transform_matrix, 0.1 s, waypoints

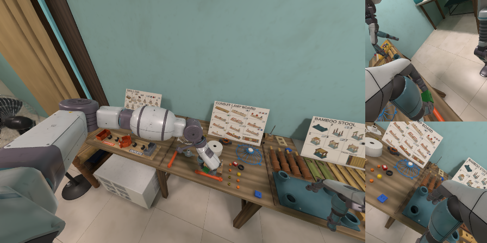R 495 -429 990, -7 0 -100, 100 0 -7, 119, tips 21 -14 152, 30 130 154, 6 130 154. L 508 35 972, 18 6 -98, 30 95 11, 13, tips 22 -35 153, 23 -82 154, 9 -56 79. Base. Camera 127 30 1552, 76 27 -60, 34 -94 0
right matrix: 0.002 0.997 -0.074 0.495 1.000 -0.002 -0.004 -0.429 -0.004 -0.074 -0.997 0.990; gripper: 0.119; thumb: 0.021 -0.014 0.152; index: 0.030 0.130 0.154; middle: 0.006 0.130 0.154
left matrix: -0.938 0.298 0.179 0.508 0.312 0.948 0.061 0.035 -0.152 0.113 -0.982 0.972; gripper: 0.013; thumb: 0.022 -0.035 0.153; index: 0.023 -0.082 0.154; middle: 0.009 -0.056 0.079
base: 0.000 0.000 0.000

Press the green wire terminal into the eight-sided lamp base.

right matrix: 0.003 0.998 -0.068 0.494 1.000 -0.003 -0.004 -0.430 -0.004 -0.068 -0.998 0.990; middle: 0.006 0.130 0.155
left matrix: -0.924 0.152 0.352 0.525 0.206 0.971 0.122 0.064 -0.323 0.185 -0.928 0.968; gripper: 0.000; thumb: 0.024 -0.052 0.149; index: 0.026 -0.065 0.150; middle: 0.009 -0.055 0.079
